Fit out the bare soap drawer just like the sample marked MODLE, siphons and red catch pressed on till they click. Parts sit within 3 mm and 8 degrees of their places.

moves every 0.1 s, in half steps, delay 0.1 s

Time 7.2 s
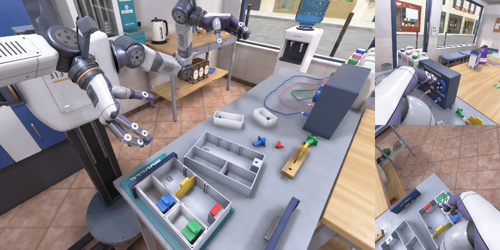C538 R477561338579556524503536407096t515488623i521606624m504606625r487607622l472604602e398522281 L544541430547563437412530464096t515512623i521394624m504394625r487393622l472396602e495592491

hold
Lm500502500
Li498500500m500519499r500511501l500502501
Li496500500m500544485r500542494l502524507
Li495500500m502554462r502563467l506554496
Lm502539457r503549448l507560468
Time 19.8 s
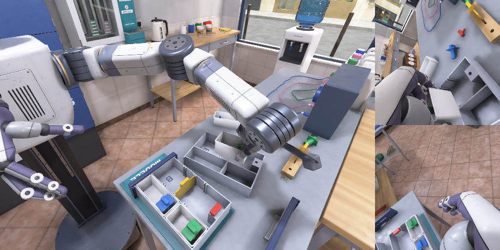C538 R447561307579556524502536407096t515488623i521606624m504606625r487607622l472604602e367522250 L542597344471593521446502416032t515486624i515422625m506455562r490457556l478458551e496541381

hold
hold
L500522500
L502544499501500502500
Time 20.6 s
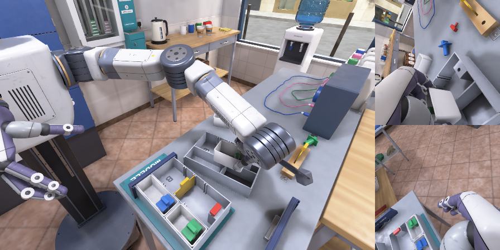C538 R447561307579556524502536407096t515488623i521606624m504606625r487607622l472604602e367522250 L542608345469592523445502416032t515486624i515422625m506455562r490457556l478458551e496547379

L500522500
L499512498500500500500
L500506500
L500504500
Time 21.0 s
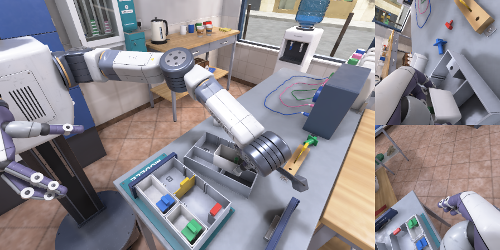C538 R447561307579556524502536407096t515488623i521606624m504606625r487607622l472604602e366522250 L542613345468592523445502417032t515486624i515422625m506455562r490457556l478458551e495549378

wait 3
Lt500491499i501509499
Lt501500500i500500501
Lt500502500i500498500
Lt500504500i500496500
Lt500506500i500493500m500500502r500501502l500501501
Lm500501508r500503503l501503503
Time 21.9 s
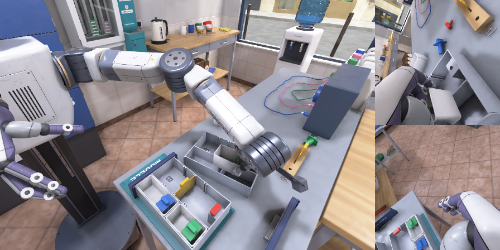C538 R447561307579556524502536407096t515488623i521606624m504606625r487607622l472604602e366522250 L542613345469592523445502417037t515489624i515419625m506455562r490457556l478458551e495549377

Lt500502500i500497500m500501507r500502506l501502506
Lm500500508r500501504l501502505
L498500501499500498500m500500505l500500502
L497498502494500492500r500500502l500500502
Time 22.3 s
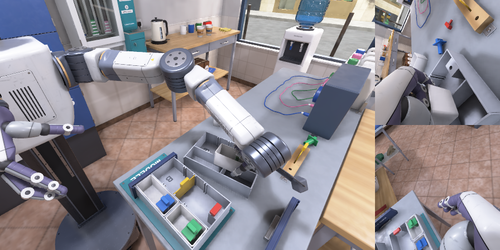C538 R447561307579556524502536407096t515488623i521606624m504606625r487607622l472604602e366522250 L542613345468592523445502417043t515493624i515413625m506457570r490460561l478461556e495549377

L495494504491500484500m500500503
L492492506486500478500r500500502
L489490508482500476500m500500501r500500502l501500502
L487490510480500473500m500500499r500500502
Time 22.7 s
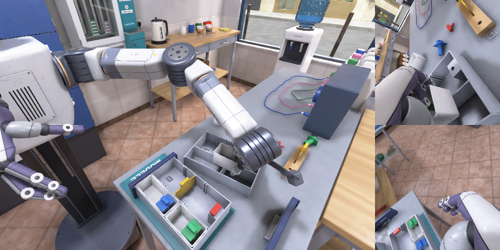C538 R447561307579556524502536407096t515488623i521606624m504606625r487607622l472604602e366522250 L542612345478596518445503417043t515493624i515413625m506457575r490460564l478461558e497547385

L486492511480500470500r500500502
L487492510480500470500
L489492508480500473500e500484557
L486492508480500473500e499488553
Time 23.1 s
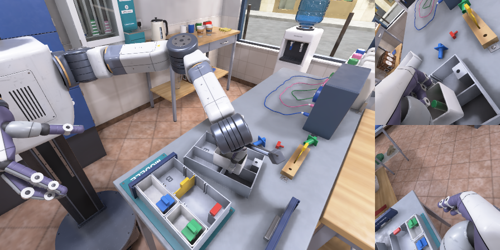C538 R447561307579556524502536407096t515488623i521606624m504606625r487607622l472604602e366522250 L540611347499600503445502416043t515493624i515413625m506457574r490460566l479461560e499544399

L486492508480500470500
L487494510480500470500
L487494510480502470500
L487494510480502473500
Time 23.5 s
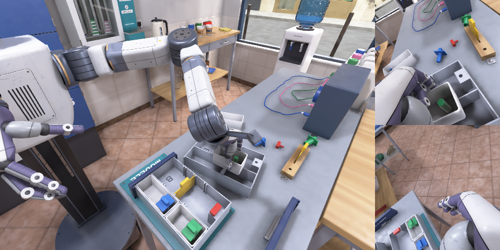C538 R447561307579556524502536407096t515488623i521606624m504606625r487607622l472604602e367522250 L538609348520597488445501416043t515493624i515413625m506457574r490460566l479461560e498542410

L489494508481500474500
L489496506482500476500
L489498506486500478500
L492498506488500481500
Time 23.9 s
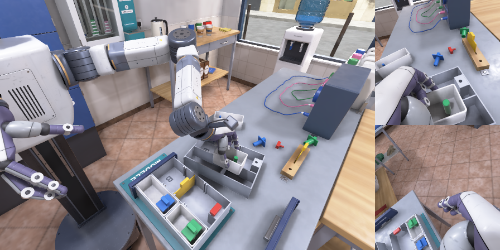C538 R447561307579556524502536407096t515488623i521606624m504606625r487607622l472604602e367522250 L536607349538589475445500417043t515493624i515413625m506457574r490460566l479461560e497544418

L494498505491500484500e497500510
L495498504492500489500
L498498501494500492500
hold
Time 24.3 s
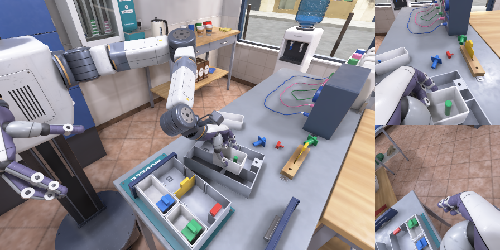C538 R447561307579556524502536407096t515488623i521606624m504606625r487607622l472604602e367522250 L535607349548582469445500417043t515493624i515413625m506457574r490460566l479461560e497545421

L500500500
hold
hold
Lt500495500i500505500
hold
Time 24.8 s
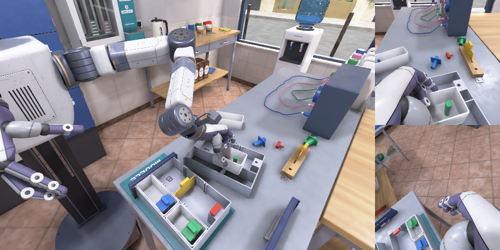C538 R447561307579556524502536407096t515488623i521606624m504606625r487607622l472604602e367522250 L535606349549581468445500417043t515493624i515413625m506457574r490460566l479461560e497545421

Li500505500
Lt500496500i500505500
Li500505500
Lt501499500i501502500
Lt501495500i501506500m500500499r500500499l500500499
Lt501490499i501510499m500500497r500500497l500500497
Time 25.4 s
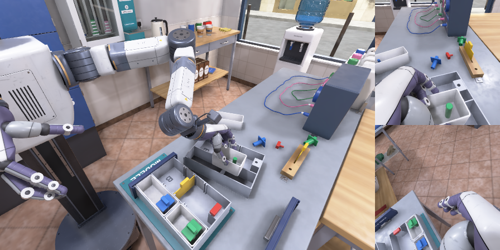C538 R447561307579556524502536407096t515488623i521606624m504606625r487607622l472604602e367522250 L535606349549581468445500417035t515489624i515420626m506457574r490460566l479461560e497545421

L500494500t500489499i501511499l501500497
L500484500t500487499i501512499m500500497r500500497
L505478494m500500497r500500497l501499498
L514476485m500500497l500500498
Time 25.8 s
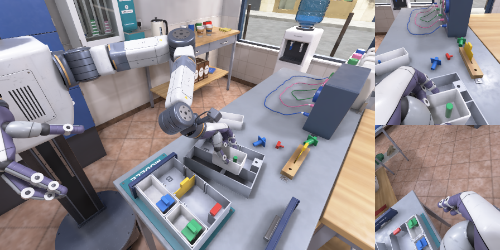C538 R447561307579556524502536407096t515488623i521606624m504606625r487607622l472604602e367522250 L535604349549581468445500417034t515487624i515421626m506456571r490460562l479461556e497545422

L522482473i501512498m500500497r500500497l500500498
L529492461m500500497l500500498
L529504461m500500497r500499497l500499498
L521514472e505498466
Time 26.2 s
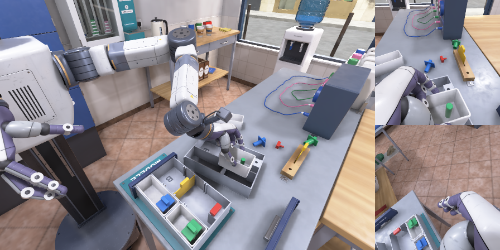C538 R447561307579556524502536407096t515488623i521606624m504606625r487607622l472604602e367522250 L540602343549581468445500417034t515487624i515421625m506456566r490460559l479460554e497543417

L512516486t501487499m500500497r500499498l500499498
hold
hold
Lm500499499r500499499l500499499
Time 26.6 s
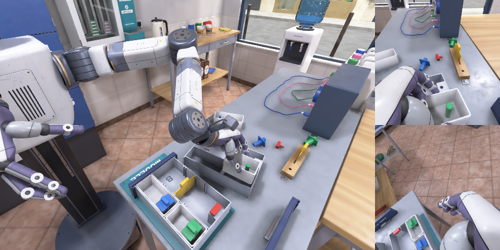C538 R447561307579556524502536407096t515488623i521606624m504606625r487607622l472604602e367522250 L542604341549581468445500417034t515487625i515421625m506456563r490459557l478459552e498543413

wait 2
L500504500498498501500r499499499
L500508500498496501500
L500512500498496501500
L500514500
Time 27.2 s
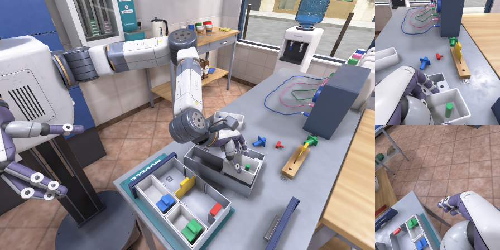C538 R447561307579556524502536407096t515488623i521606624m504606625r487607622l472604602e367522250 L542605341549581468446499416034t515487625i515421625m506455563r490457556l478458551e498544412

L500514500
L500514500
L500522500
L500530500
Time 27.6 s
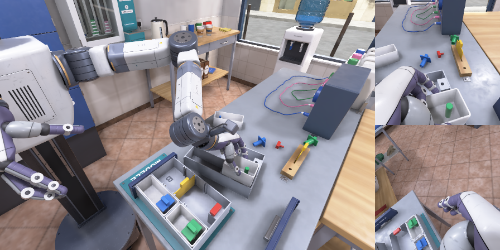C538 R447561307579556524502536407096t515488623i521606624m504606625r487607622l472604602e367522250 L542608341549581468447499415034t515487625i515421625m506455563r490457556l478458551e498545412

L501534502e502526496
L501534502e502528496
L500530500e502524499
L500522500e501512494
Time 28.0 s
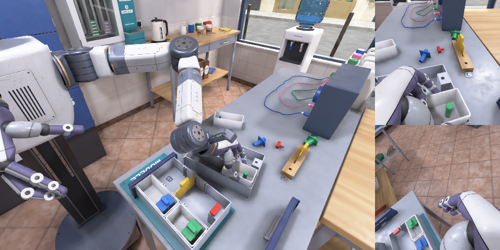C538 R447561307579556524502536407096t515488623i521606624m504606625r487607622l472604602e367522250 L542614341549581468447499415034t515487625i515421625m506455563r490457556l478458551e499550411

L500512500
hold
hold
hold
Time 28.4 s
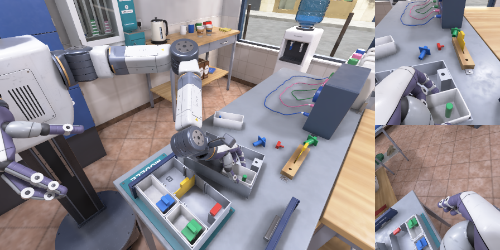C538 R447561307579556524502536407096t515488623i521606624m504606625r487607622l472604602e367522250 L542617341549581468447499415034t515487625i515421625m506455563r490457556l478458551e499551410

Lt501494500i500506500
Lt500501500i500501500
Lt500502500i500498500
Lt500504500i500496500
Li500496500
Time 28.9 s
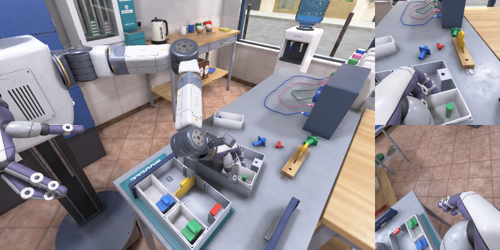C538 R447561307579556524502536407096t515488623i521606624m504606625r487607622l472604602e367522250 L542617341549581468447499415037t515489625i515420625m506455563r490457556l478458551e499551410

hold
Lm500500501r500500501l500500501
Li500499500m500501506r500500503l500502504
L500494500m500502507r501503505l500501503
L500486500t500499500m500501507r500502506l501502505
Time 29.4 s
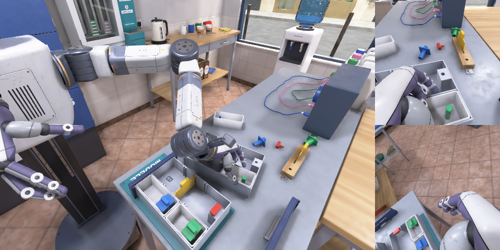C538 R447561307579556524502536407096t515488623i521606624m504606625r487607622l472604602e367522250 L542617341549581468447499415041t515492625i515416625m506456563r490458556l478458551e499551410

L500478500m500500506r500501503l501500503
L500474500r500500502l500500503
L500476500r500500502l500500502
hold
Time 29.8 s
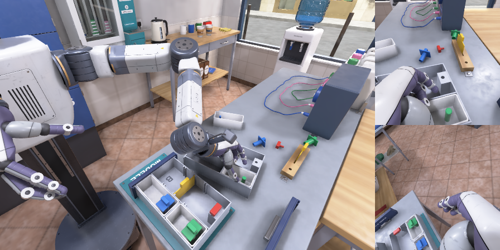C538 R447561307579556524502536407096t515488623i521606624m504606625r487607622l472604602e367522250 L542614341549581468447499415040t515492625i515415625m506457573r490460562l478460557e499550411

Lr500500502
Lm500500501r500500502l501500501
Lr500500502
L501500502t500496500i500506500l501501501
L510500510t500490500i500510500
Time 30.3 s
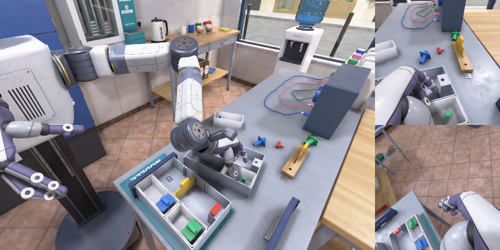C538 R447561307579556524502536407096t515488623i521606624m504606625r487607622l472604602e367522250 L542612341549581468447499415040t515491625i515416625m506457574r490460566l479460559e499549412

L523502520t500490500i500505500
L537502533499502498500t500497500i500505500
L548502541498502497500t500498500
L559502553498502494500t500499499i500504499m500500499e490498547
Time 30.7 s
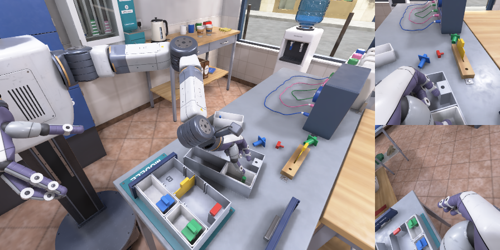C538 R447561307579556524502536407096t515488623i521606624m504606625r487607622l472604602e367522250 L548612345549580467446499416027t515483625i515424625m506457574r490460566l479461560e498550416

L569504563498502494500t500493499i500508499m500500497r500500498l500499498e488498551
L577504570496502495500t500499500i500499500m500499500r500499500l500499500e486504555
L582504573495502494500m500500501r500500501l500500501e485506554
L582506573497504492500r500500501e487506542
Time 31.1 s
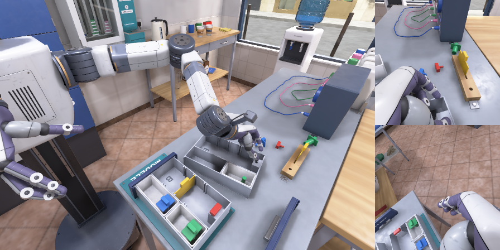C538 R447561307579556524502536407096t515488623i521606624m504606625r487607622l472604602e366522250 L563613358552578465445499417022t515479624i515428625m506456573r490460565l479460559e496550426

L583506575497504492500i500499500e487506537
L582508573
L580514570496502495500
L577524567495502494500
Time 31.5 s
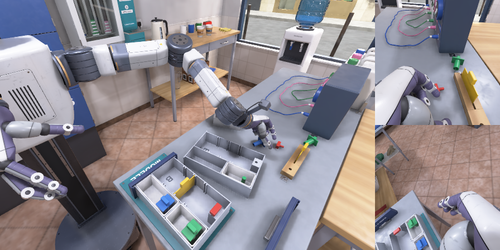C538 R447561307579556524502536407096t515488623i521606624m504606625r487607622l472604602e367522250 L580614374554575462443500418024t515481625i515426625m506457574r490460566l479461560e494552433

L569532563497502492500
L548538544
L528538524499502498500e506508485
L510524507
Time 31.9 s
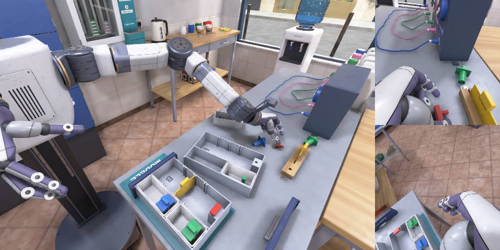C538 R447561307579556524502536407096t515488623i521606624m504606625r487607622l472604602e367522250 L593621385556572460441500419024t515481625i515426625m506457574r490460566l479461560e493555434

hold
L499502498
hold
hold
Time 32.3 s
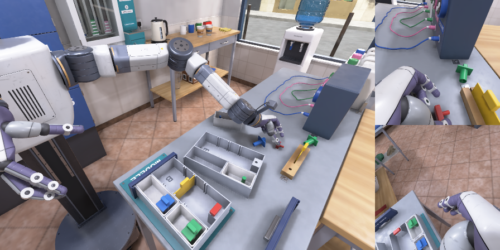C538 R447561307579556524502536407096t515488623i521606624m504606625r487607622l472604602e367522250 L593623385556572459441500419024t515481625i515426625m506457574r490460566l479461560e494556433

hold
L500504500
L502512499
L502522499
L500528500
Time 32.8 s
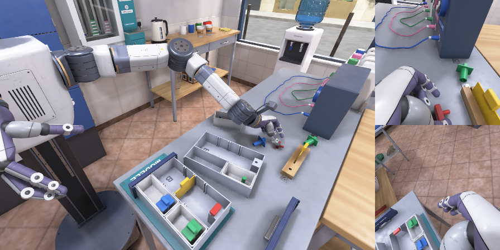C538 R447561307579556524502536407096t515488623i521606624m504606625r487607622l472604602e367522250 L593624385556572459441500419024t515481625i515426625m506457574r490460566l479461560e494556432

L500530500
L499524498e502520493
L500514500
L500504503
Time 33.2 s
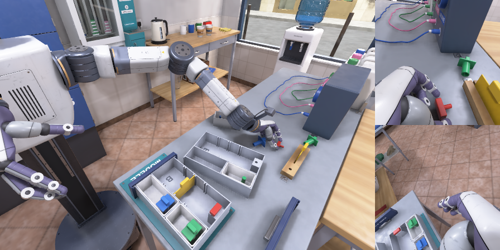C538 R447561307579556524502536407096t515488623i521606624m504606625r487607622l472604602e367522250 L594630385556572459441500419024t515481625i515426625m506457574r490460566l479461560e494559430

hold
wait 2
Lt500494500i500504500
hold
Li500504500
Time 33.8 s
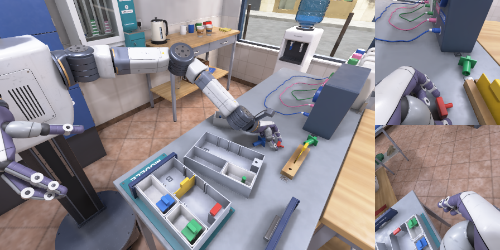C538 R447561307579556524502536407096t515488623i521606624m504606625r487607622l472604602e367522250 L594630385556572459441500419024t516481625i515426625m506457574r490460566l479461560e494560430

Lt499495500i499504500
Lt499498500i500501500
Lt500494498i501505499m500500499r500500498l500500499
Lt500492497i501508498m500500497r500500497l501500497
Lt500492498r500500497
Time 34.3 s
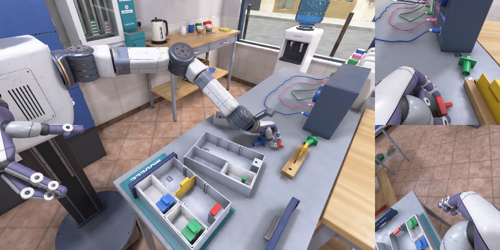C538 R447561307579556524502536407096t515488623i521606624m504606625r487607622l472604602e367522250 L593630385556572459441500419017t515475625i515429625m506457574r490460566l479461560e494560430

L500492500t500495499i500506499m500500497r500500497l501500497
L500478500t500496500i500504500m500500497r500500497
L499464498503504500500m500500497l500500498
L496456495505512504500r500499498l500499499
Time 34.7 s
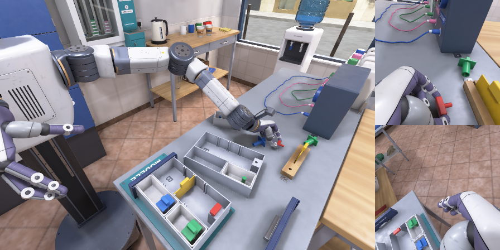C538 R447561307579556524502536407096t515488623i521606624m504606625r487607622l472604602e367522250 L594628385556572459441500419017t515475624i515430625m507457570r490460562l479461556e494559431

L494454495508520507500m500499499l500499499
L493458490507526510500
L492466489510530510500
L492472489511534512500
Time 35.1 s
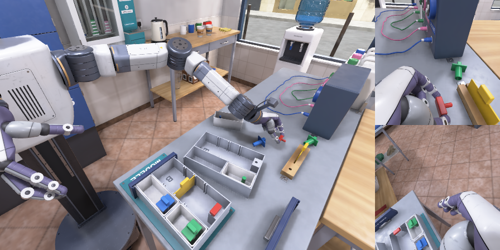C538 R447561307579556524502536407096t515488623i521606624m504606625r487607622l472604602e367522250 L592621384549576457433501425017t515475625i515429626m507456568r490459560l479460555e492555436

L492478489513536510500
L490480487514536509500
L489484488514534509500
L490486487516534508500
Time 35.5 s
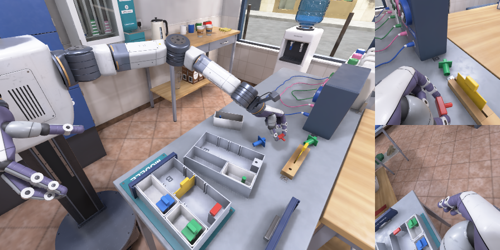C538 R447561307579556524502536407096t515488623i521606624m504606625r487607622l472604602e367522250 L589615381530583454416501446017t515475625i515429626m507456568r490459560l479460554e491553440

L489488486516534508500
Re500502500 L491490484518536507500e502486493
L489490486518534507500
L489490486518534504500
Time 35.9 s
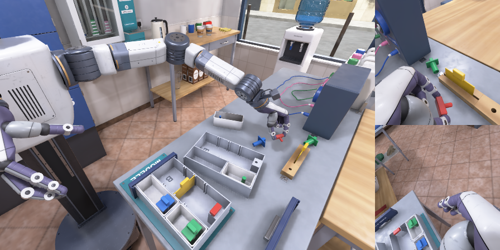C538 R447561307579556524502536407096t515488623i521606624m504606625r487607622l472604602e367522250 L587613378514590458405500469017t515475625i515429626m507456568r490459560l479460554e491551439

L488494487517534502500
L489494486518534501500
L489494486518534501500
L488494484517536500500
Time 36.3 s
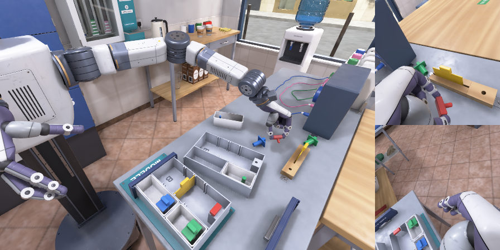C538 R447561307579556524502536407096t515488623i521606624m504606625r487607622l472604602e367522250 L584611376503595468400501492017t515475625i515429626m507456568r490459560l479460554e492550438

L486496485517534500500
L488496487518534497500
L486496485518534497500
L486498485518534497500
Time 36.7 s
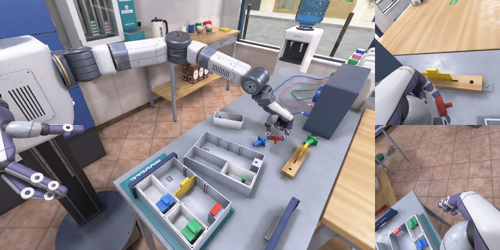C538 R447561307579556524502536407096t515488623i521606624m504606625r487607622l472604602e367522250 L581610373498598480402501518017t515475625i515429626m507456568r490459560l479460554e492550436

L485498484516534495500
L486498485515534494500
L485498484517534492500e501492494
L486498485517534492500e501492494
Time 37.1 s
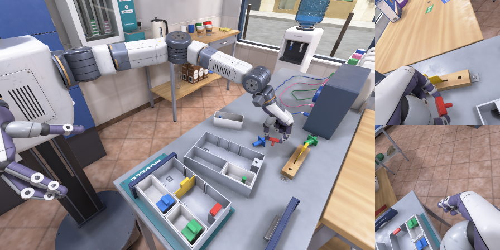C538 R447561307579556524502536407096t515488623i521606624m504606625r487607622l472604602e367522250 L578610370498600493409501541017t515475625i515429626m507456568r490459560l479460554e493550435

L485498486516534491500e502492496
L485500486513534490500e498500504
L484498485512534489500e500500503
L485500486512534489500
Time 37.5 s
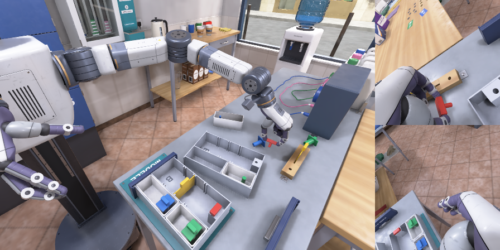C538 R447561307579556524502536407096t515488623i521606624m504606625r487607622l472604602e367522250 L575609368504600504422500562017t515475625i515429626m507456568r490459560l479460554e493548434

L485500486513534488500
L485498486512534486500
L483500488509534486500
L482500489508534487500
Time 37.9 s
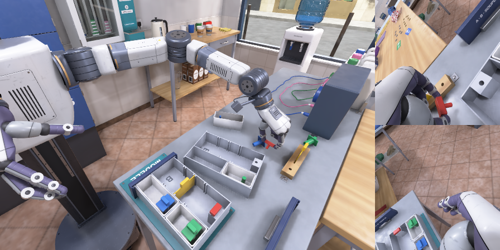C538 R447561307579556524502536407096t515488623i521606624m504606625r487607622l472604602e367522250 L573609365515598511440500580017t515475625i515429626m507456568r490459560l479460554e493549435

L483500488509534486500
L483500488508534484500
L483502488505534484500
L484502489505534484500
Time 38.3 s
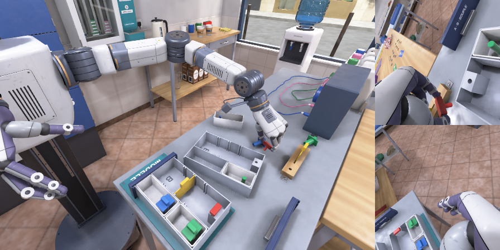C538 R447561307579556524502536407096t515488623i521606624m504606625r487607622l472604602e367522250 L570609362529595512461500592017t515475625i515429626m507456568r490459560l479460554e492550437

L484500489504534485500
L483500490504534485500
L483502490502534483500
L484502489501534482500
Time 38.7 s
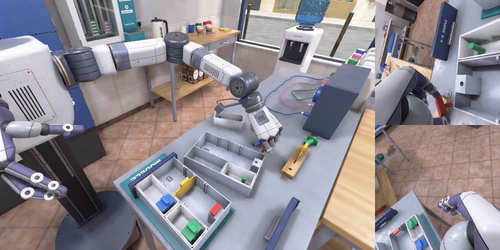C538 R447561307579556524502536407096t515488623i521606624m504606625r487607622l472604602e367522250 L567609360542591506485500599017t515475625i515429626m507456568r490459560l479460554e490551440

L486502491500534483500
L486502491498534484500
L486502491498534484500
L484504492497534482500
